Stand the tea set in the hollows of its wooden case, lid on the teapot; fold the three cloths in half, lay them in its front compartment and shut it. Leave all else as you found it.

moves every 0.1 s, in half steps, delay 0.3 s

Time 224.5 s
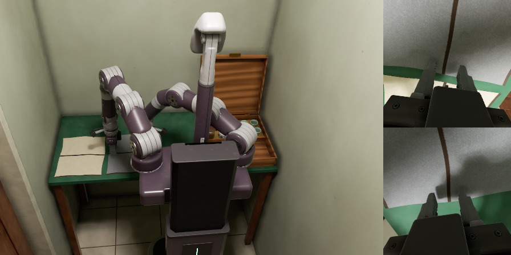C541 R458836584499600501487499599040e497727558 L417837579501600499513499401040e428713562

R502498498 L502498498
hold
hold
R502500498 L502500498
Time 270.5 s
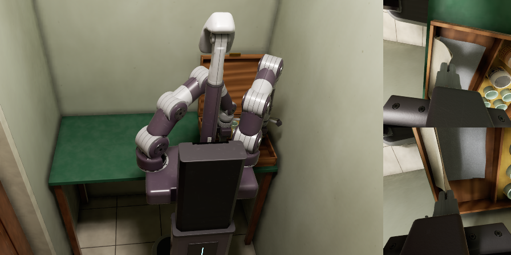C541 R595809578501600500486500599002e585686556 L553809572500600499487501599002e519697544

R498506512498500500500 L496506512498500500500
R497504508 L497504508
L497502504
R498500500
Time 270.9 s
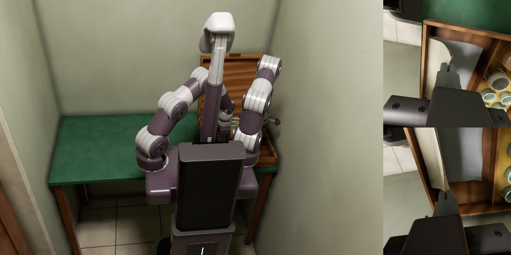C541 R595811582501600498486502599002e585688560 L553812575500600496487504599002e520700547

hold
hold
hold
hold
hold
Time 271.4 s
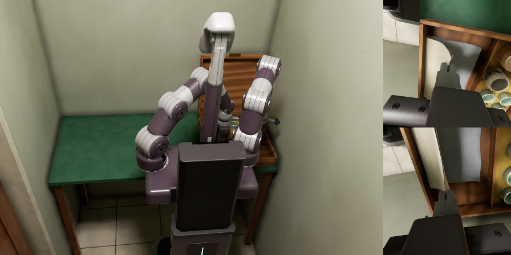C541 R595812583501600498486502599002e585689561 L552812576500600496487504599002e520701549

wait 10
R498500500498500500500 L498500502498500500500
R497502504 L497504504
R497508510498500498500 L497510508496500499500
R498514514496500497500 L496514514496500497500
R498518516494500499500 L496518518496500497500
R495520520494502499500 L495520520494500499500
R495522522494502497500 L497522520494500499500
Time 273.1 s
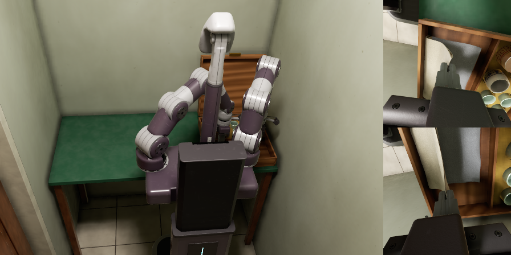C541 R594812584501600497486503599002e585691563 L552813577500600495487505599002e520702550

R495522520494500497500 L495522520494500499500
R495520520494500499500 L495522520494500499500
R495520520494500499500 L495522520494500499500
R497522520494500499500 L495522520494500497500
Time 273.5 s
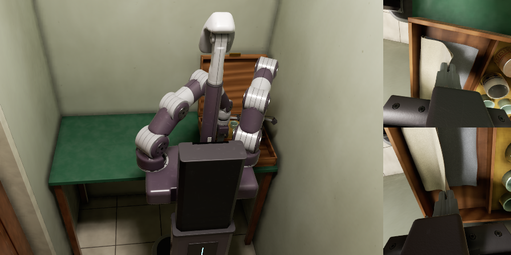C541 R594817588502600492487508599002e584696569 L552818582501599490487510599002e520708555

R497522520496500499500 L495522520496500497500
R495522520496500499500 L495522520496500499500
R495522520496500497500 L495522520496500499500
R496522518496500497500 L495522520494500499500
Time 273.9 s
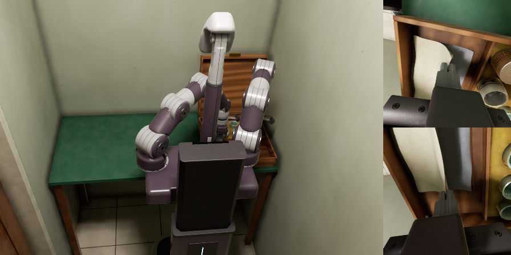C541 R593822593502599487487513598002e584702574 L551823586502599485487515598002e519714559

R496522518496500499500 L495522520
R496520518496500499500 L496522518496500499500
R496516516496500499500 L496518514496500497500
R497510510 L497512508
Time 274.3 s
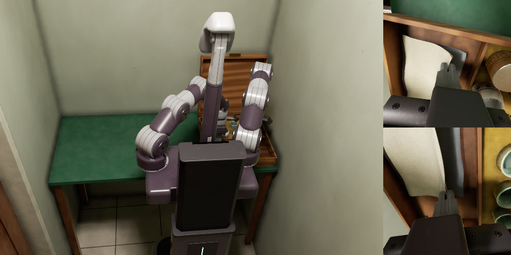C541 R593828598503599484487516598002e583708579 L551828591502598481487519597002e519721564

R497506504 L497506506
L498502502500500500500
hold
hold
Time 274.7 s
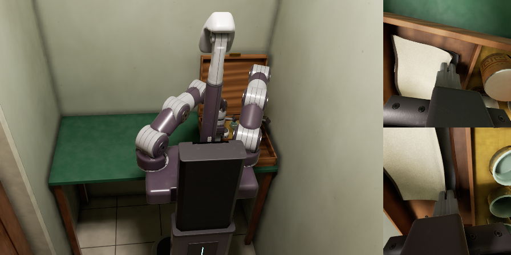C541 R592831601503598481487519597002e583713582 L550832594503598479487522597002e518727566

R498498500498500500500
hold
R500498498500500500516 L498498498500500500516
R500498498
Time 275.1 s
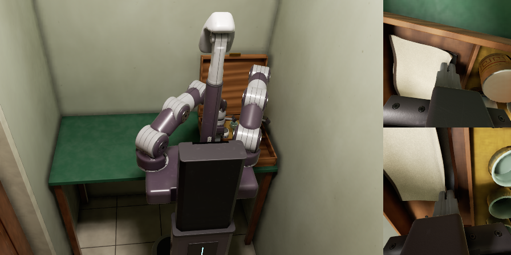C541 R592832601503598481487519597002e583713582 L550833595503598479487522597002e518728567

hold
hold
R498496498 L498494498
R498490498 L498490498
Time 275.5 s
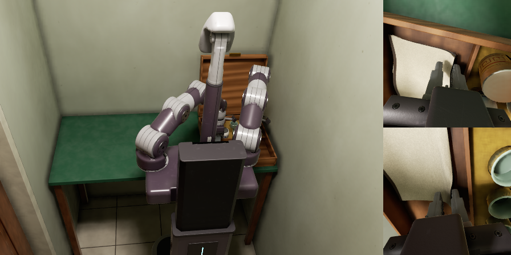C541 R592832601503598481487520597018e583713583 L550833595503598479487522597018e518728567

R498480498 L498482498
R498470498 L498472498
R498460498502500500504 L499460496502500500504
R497454496506500501500 L497454496508500501500
